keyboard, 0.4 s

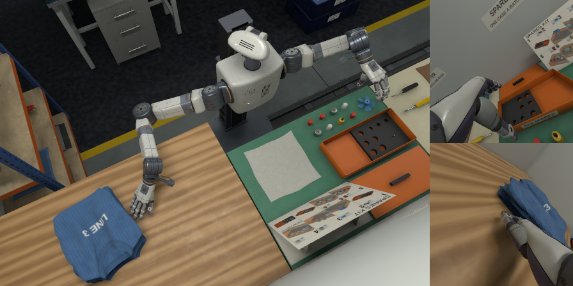R -355 1410 365, -1 100 1, -51 0 -86, 28, tips 55 104 74, 26 142 99, 4 152 104, -17 144 98, -39 120 89. L 623 1148 763, 18 94 -29, -48 34 81, 96, tips 15 12 123, 21 -105 124, 4 -107 126, -12 -107 122, -27 -101 104. Base. Camera 2201, -4 91 42, 100 4 0

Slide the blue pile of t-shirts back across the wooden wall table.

R> a18 f2 s7 k1 j1 middle 1 1 -2 ring -1 1 -2
